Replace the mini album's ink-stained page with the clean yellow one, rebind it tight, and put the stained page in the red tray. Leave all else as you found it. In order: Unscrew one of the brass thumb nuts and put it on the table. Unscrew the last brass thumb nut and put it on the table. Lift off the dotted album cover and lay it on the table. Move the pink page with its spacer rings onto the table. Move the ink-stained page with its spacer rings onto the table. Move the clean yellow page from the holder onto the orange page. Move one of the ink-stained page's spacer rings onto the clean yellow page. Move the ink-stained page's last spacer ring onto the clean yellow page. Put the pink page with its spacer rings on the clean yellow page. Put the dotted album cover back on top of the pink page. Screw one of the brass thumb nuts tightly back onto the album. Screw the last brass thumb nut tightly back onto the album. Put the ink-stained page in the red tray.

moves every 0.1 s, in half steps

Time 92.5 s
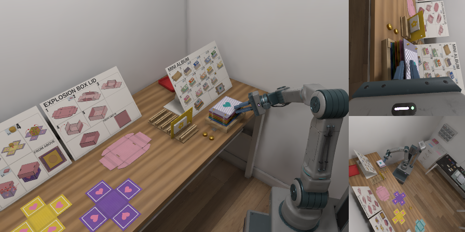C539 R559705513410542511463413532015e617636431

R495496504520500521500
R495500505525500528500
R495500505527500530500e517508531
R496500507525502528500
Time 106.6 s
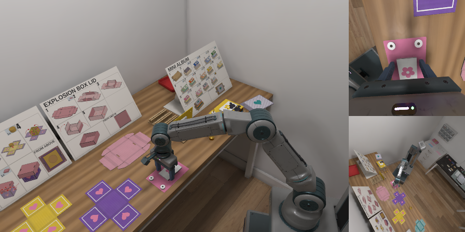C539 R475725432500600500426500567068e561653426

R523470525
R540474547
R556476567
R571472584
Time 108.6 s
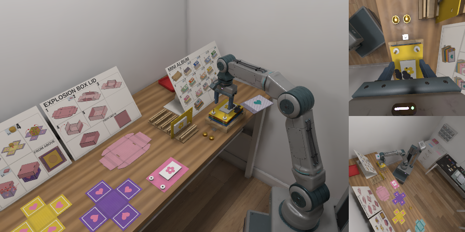C539 R546700517500600499426500567068e595643444

R531496535
R513498517
hold
hold
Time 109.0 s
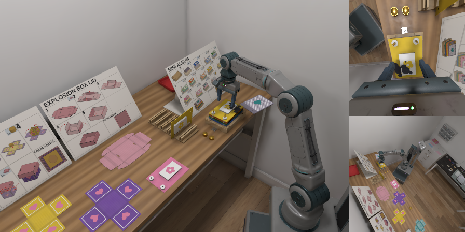C539 R549699520500600500426500567068e596644446

hold
hold
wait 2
R500512500
R499526498500498500500
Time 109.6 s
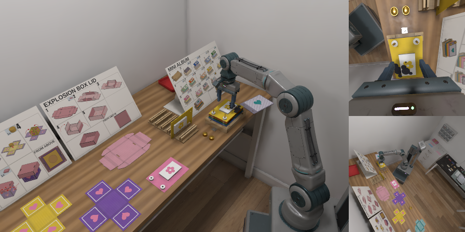C539 R548701520500600500426500567068e596644446

R498544501
R498552501
R498550501
R499536498e505502505
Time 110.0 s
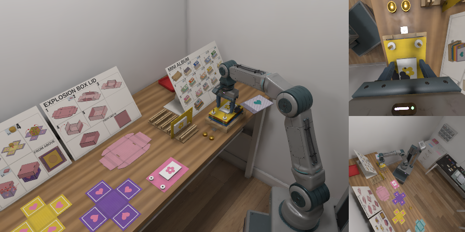C539 R548710520500600500425500567068e595644446

R499518498
hold
R501500502
R501500502500500500486
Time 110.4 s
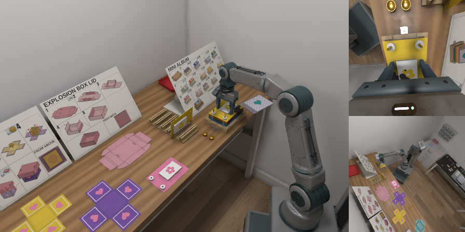C539 R548712520500600500425500566066e596644447

hold
hold
hold
R500500500500500500494
hold
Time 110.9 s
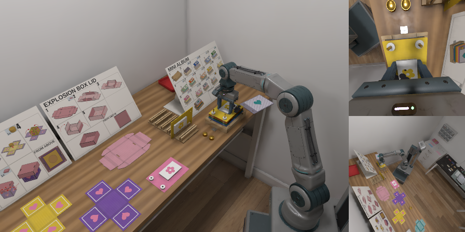C539 R548712520500600500425500567055e596644447

R500500500500500500494
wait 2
R500486500
R500472500
R499456498
R498452499
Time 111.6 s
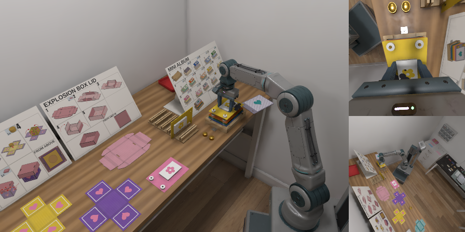C539 R548707520500600500425500567055e596644446

R493460491
R484476480
R465488458
R450496439
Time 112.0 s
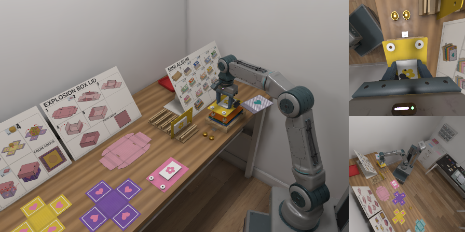C539 R545701516500600500425500567055e596643444

R438500426
R434500421
R431500417
R431500417
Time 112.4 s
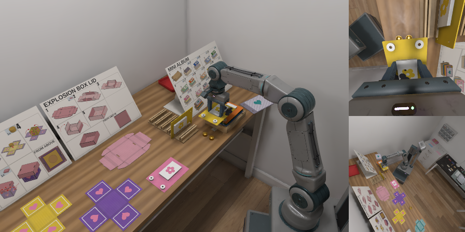C539 R532701500500600500425500567055e593641437

R434508419
R436516420
R437530424
R438540426
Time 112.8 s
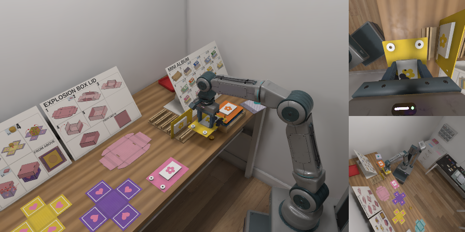C539 R519704484500600500425500567055e590640433

R440548427
R440550427e479506498
R446552434
R456554448
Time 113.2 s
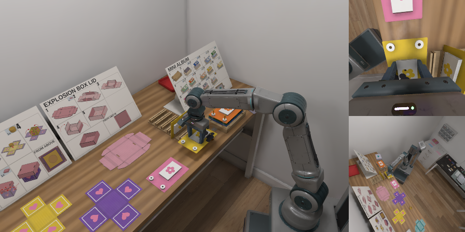C539 R508714469501600500425500566055e586641432

R471558464
R484558480
R496546493
R499532498
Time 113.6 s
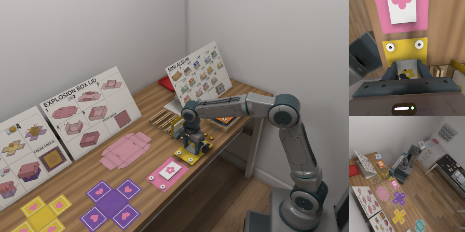C539 R504726464501600500425500566055e582643432

hold
R500504500500502500513
R500500500
hold
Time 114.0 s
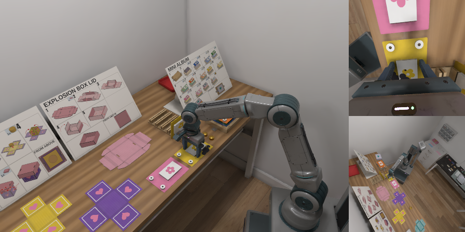C539 R504728464500600500426500567068e581643432

hold
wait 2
R500488500
R500472500
R500448500501496502500
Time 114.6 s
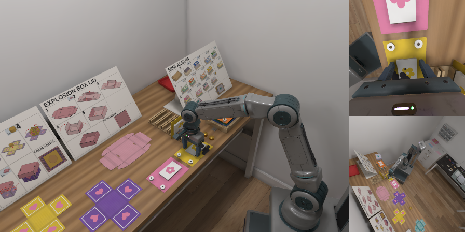C539 R504725464500600500426500567068e582643432

R499434504503490503540
R496434516511470509540
R492448529519448516528
R488466539530430519500
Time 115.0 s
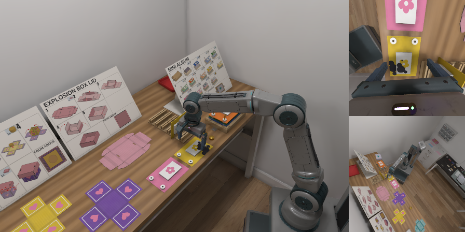C539 R503713467493600506414491551110e586641429

R488480545536422519500
R486486546544418515500
R486486547547420512500
R486486547552422508500
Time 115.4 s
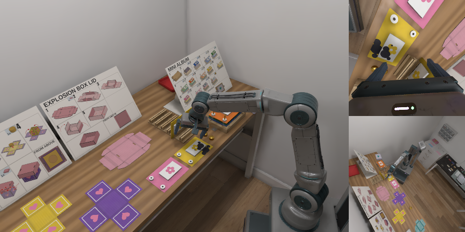C539 R500710476474593524404475493110e593638426

R488484547555424505500
R488484545560426500500
R487484543562432497500
R491488536551448496500
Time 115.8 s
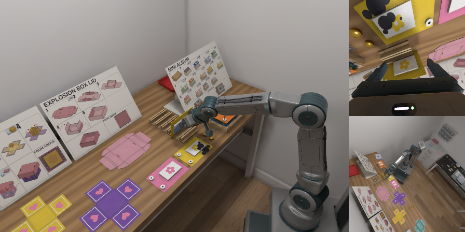C539 R497707485455579541422488438110e599636423

R494490524536466496500
R497494511518484497500
R499498504506494500500
hold
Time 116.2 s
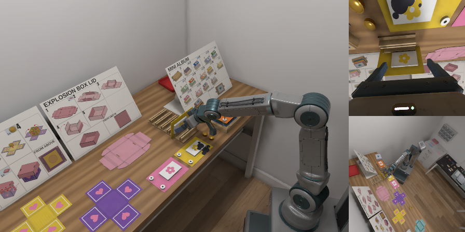C539 R496705488449573546433500425110e600636422

hold
hold
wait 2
R498510507
R496522516
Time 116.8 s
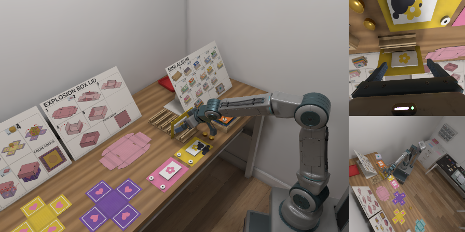C539 R496706489449573546433500425110e600636422

R489536526500502500500
R485540527
R482538524e476512534
R484526519
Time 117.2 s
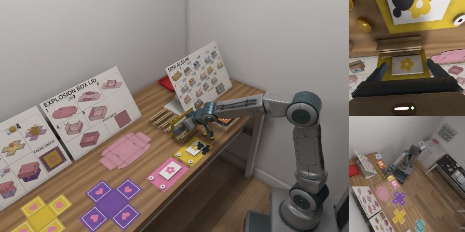C539 R493713494449573546433500426110e595638428

R491514511
hold
hold
hold
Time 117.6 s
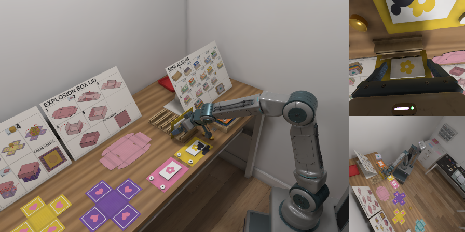C539 R492715495449573546433500426110e593638430

R500500500500500500469
hold
hold
hold
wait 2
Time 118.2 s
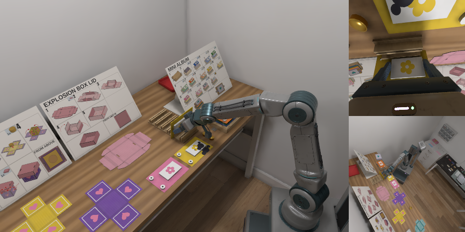C539 R492715495449573546433500426089e593638430

R502486499
R502472499
R504452499
R505446496499504502500
